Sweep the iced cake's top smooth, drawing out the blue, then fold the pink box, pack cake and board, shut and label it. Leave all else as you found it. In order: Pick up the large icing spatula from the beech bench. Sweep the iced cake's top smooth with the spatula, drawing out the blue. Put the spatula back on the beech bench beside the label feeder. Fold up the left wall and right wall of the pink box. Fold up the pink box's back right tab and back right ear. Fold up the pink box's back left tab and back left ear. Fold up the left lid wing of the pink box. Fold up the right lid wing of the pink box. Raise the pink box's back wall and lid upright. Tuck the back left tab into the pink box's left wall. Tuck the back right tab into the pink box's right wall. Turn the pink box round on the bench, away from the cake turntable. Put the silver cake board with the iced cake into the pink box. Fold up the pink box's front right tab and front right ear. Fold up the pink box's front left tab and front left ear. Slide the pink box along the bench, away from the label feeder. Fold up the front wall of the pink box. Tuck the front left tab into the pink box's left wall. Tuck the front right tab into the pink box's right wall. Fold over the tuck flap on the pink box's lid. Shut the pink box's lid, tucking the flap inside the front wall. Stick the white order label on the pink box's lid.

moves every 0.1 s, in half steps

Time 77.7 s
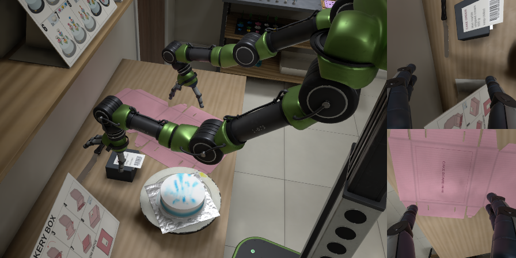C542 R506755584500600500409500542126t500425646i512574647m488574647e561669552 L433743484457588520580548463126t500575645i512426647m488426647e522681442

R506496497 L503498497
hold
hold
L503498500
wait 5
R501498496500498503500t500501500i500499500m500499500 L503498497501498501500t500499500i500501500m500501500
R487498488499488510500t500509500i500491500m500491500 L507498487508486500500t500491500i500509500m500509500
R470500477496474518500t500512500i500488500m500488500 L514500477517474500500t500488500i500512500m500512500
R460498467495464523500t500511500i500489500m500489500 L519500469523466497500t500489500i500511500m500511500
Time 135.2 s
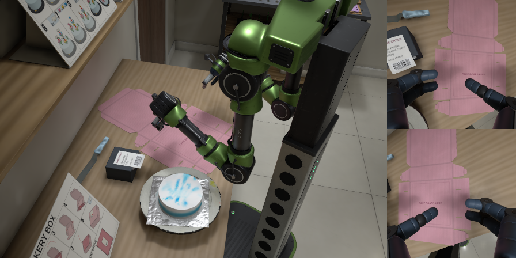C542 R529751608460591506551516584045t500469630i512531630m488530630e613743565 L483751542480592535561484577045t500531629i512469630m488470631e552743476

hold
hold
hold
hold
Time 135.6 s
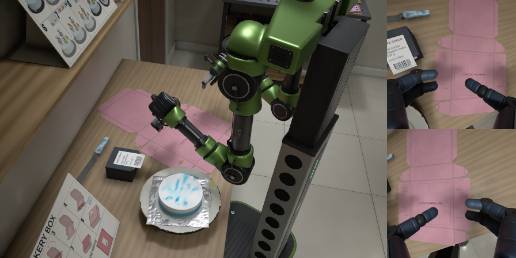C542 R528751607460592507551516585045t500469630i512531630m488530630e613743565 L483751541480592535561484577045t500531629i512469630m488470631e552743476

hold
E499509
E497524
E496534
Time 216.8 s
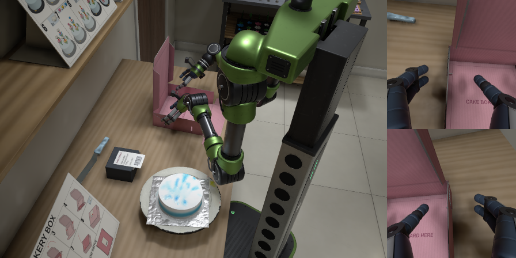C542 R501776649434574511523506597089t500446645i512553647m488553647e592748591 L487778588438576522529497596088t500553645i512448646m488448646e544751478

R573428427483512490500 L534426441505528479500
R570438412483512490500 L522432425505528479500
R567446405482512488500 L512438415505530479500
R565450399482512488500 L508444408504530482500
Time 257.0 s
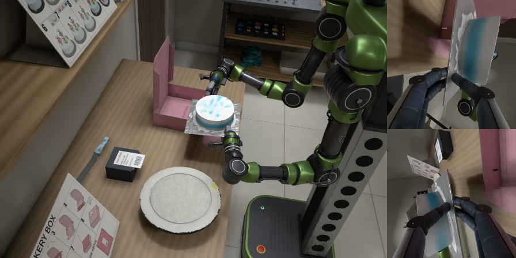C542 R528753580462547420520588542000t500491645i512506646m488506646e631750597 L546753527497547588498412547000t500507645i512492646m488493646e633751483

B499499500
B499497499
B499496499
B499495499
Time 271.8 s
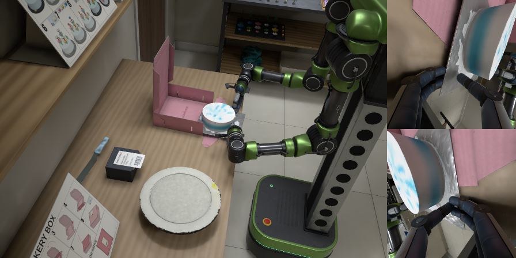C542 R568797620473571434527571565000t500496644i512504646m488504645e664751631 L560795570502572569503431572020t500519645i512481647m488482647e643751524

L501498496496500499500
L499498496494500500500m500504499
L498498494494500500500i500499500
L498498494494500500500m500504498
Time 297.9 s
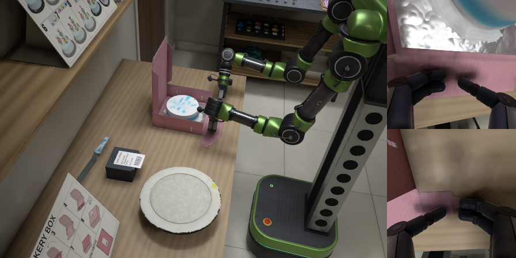C542 R553802648499600497522504597020t500483628i512522632m488518631e639747639 L541801594504598519522480595019t500519629i512483630m488483630e614748533

R500504492515498496500i500495498 Li500491505
R500502492519498493500i500494498 Lm500492506
R500502492521500493500t500494504 Li500491506
R500502492521500494500i500492497 Lm500492507
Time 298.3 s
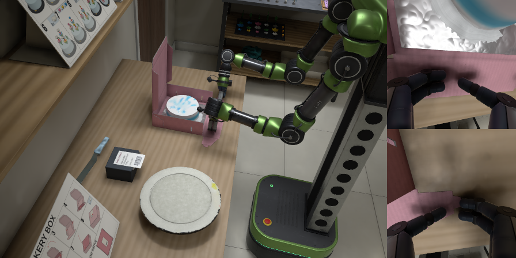C542 R553801648502600506522494597020t500483628i512522632m488518631e639747638 L541801594504598519522480595019t500519629i512483630m488483630e614748533

R500500492521500494500t500493504 Li500490506
R502502499517498495500i500491496
R503504512t500493504i500491496
R505506517500500500500t500493504i500491496 Lm500492506
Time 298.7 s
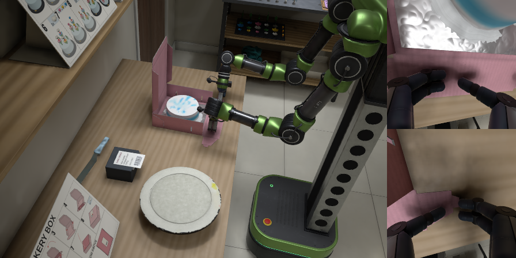C542 R554801648503599516522484596021t500481629i512518631m488518631e639747637 L541801594504598520522480595019t500519629i512483631m488482631e614748533

R505508517486500502500
R504512514474500505500i500500501
R503516512469500506500t500498502i500504502 Li500489505
R503516505472500505500t500500501i500505502 Lm500490506
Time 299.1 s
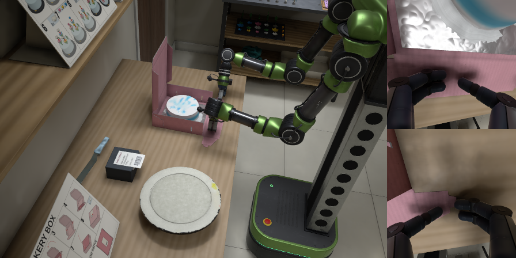C542 R554801650501600504521496598023t500476631i512514629m488518631e639747639 L541801594504598520522480595019t500519629i512483631m488483631e614748533

R501514498482500503500t500501501i500504501
R499512490t500503501 Li500489505
R498510486t500503500 Li500489505m500490506
R498510486t500503500 L503520497i500489505
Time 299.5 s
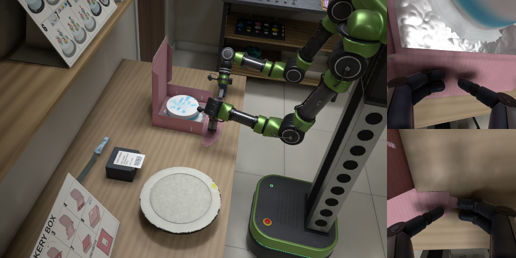C542 R554801649499600496521505598022t500480630i512518631m488518631e639747640 L541801594504598520522480595019t500519629i512483631m488482631e614748533

R499508488506502498500
R499506490512500497500
R500506492515500496500i500496499
R500504492519500495500
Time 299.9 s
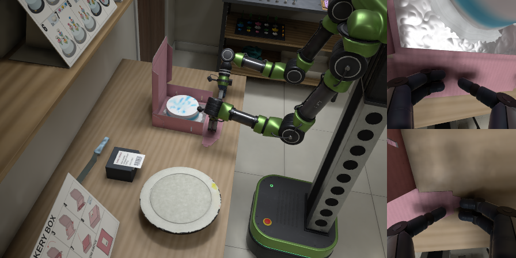C542 R553802648500600500522500598020t500483629i512522632m488518631e639747639 L541801594504598519522480595020t500519629i512482631m488482631e614748533

R500504492521500494500i500494498
R500502492519500495500t500497502i500493497
Rt500496502i500492497
Ri500491496
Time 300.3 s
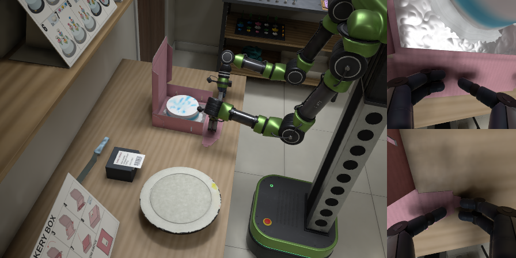C542 R553801648502599511522489597020t500483629i512522632m488518631e639747637 L541801594504598519522480596020t500519629i512482631m488482631e614748533

Rt500495502i500491496
Rt500495503i500490496
Rt500495503i500490496 Li500490504
Rt500495503i500489496
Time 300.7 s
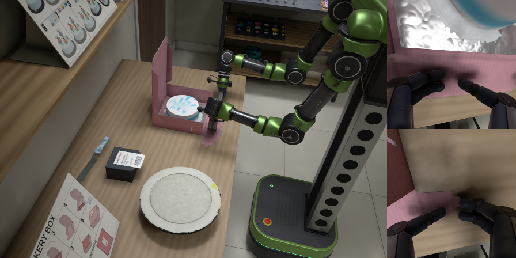C542 R553801648502599511522489597020t500482629i512521632m488518631e639747637 L541801594504598519522480596020t500519629i512482631m488482631e614748533

R500506492503500497500i500489495
R499506488509500496500t500494502i500489495
R498504484514498496500i500488495
R497504480514498496500
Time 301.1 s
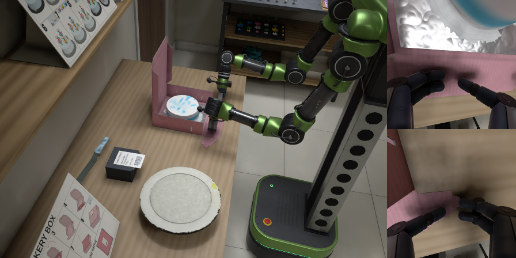C542 R553801648503599515522485596021t500481629i512521632m488518631e639747637 L541801594504598519522480596021t500519629i512481631m488481631e614748533

R496506478t500495503i500487494
R496508476499500498500 Li500491504
R495510474490498501500t500500501i500492496m500499499 Lm500492505
R495512474480498503500t500504498i500492497m500497499
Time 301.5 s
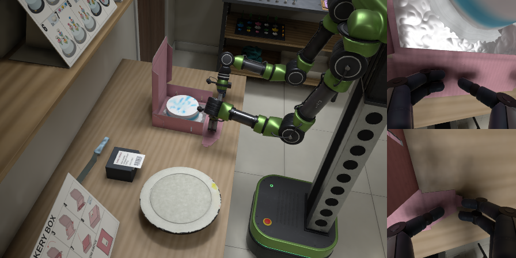C542 R553800646504598517522482596026t500479631i512526632m488518630e639747636 L541801594504598519522480596021t500519629i512481631m488481631e614747533

R496514478474498505500i500491497 Li500492504m500493505
R497514482472498505500
R498510484474498505500t500502499i500483495 Lm500493506
hold
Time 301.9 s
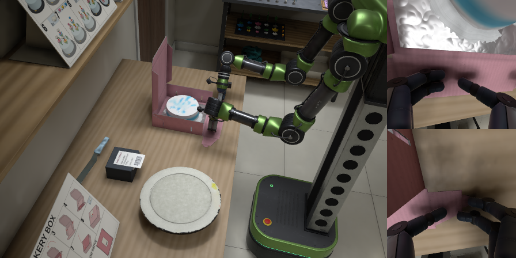C542 R552801644500600504523496597025t500484628i512536634m488516630e639747637 L541801594504598519522480596021t500519629i512481631m488481630e614748533

R499508488490498501500t500502499i500480494m500499499
Ri500479494 Li500493505m500494506
Rm500498499
Rt500502499i500478495
Rt500502499
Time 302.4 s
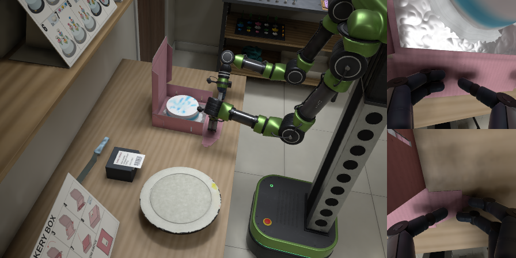C542 R552801644500600501523499597021t500487627i512536633m488514629e639747637 L541801594504598519522480596020t500519629i512482631m488482631e614748533

Ri500477494m500498499 Li500493504
Rt500502499
Rm500498499
Rt500502498i500476493
hold
Rt500502499i500475493m500498500 Lm500494506
hold
R499504488492498500500 Li500494504
R499494490480498503500t500499500i500476493m500501500
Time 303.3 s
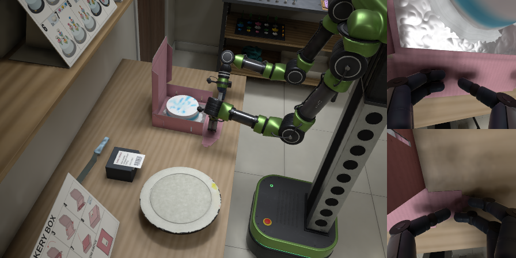C542 R552801644500600501523499597016t500490624i512536633m488510628e639747638 L541801594504598519522480596020t500519629i512482631m488482631e614748533

R500486494470498506500t500499501i500477494
R501478498465498507500t500498501
R504476507i500478493
R509480527494498502500i500478493 Lm500494505
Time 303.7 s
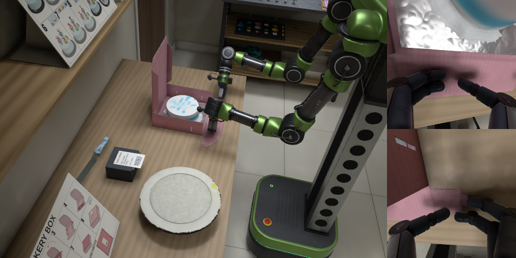C542 R553798645496599485522515596015t500489625i512531633m488512628e639747640 L541801594504598519522480596020t500519629i512482631m488482631e614748533

R511488534510498497500t500499501i500483495m500501501
R508494531t500493504i500498501m500506503
hold
Rt500494503
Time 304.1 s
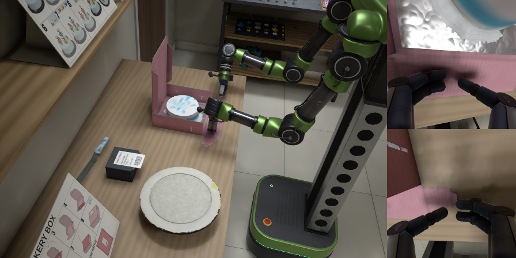C542 R554797649497599489522511597015t500484628i512516630m488515630e639747641 L541801594504598519522480596019t500519629i512483630m488483630e614748533

Li500492504
Lm500492506
Li500492504
hold
Li500491504
Lm500492506
hold
R498502499
Lm500492506
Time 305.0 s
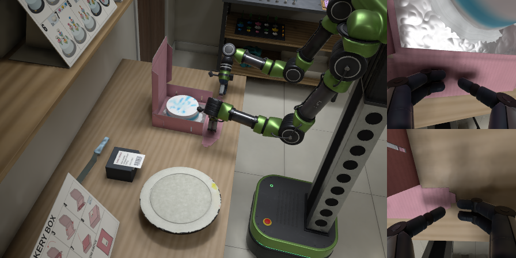C542 R554797650497599489522511597019t500481629i512517630m488517631e639747641 L541801594504598519522480596020t500519629i512482630m488482630e614748533

hold
hold
R501514502508500498500
R501526504515500496500
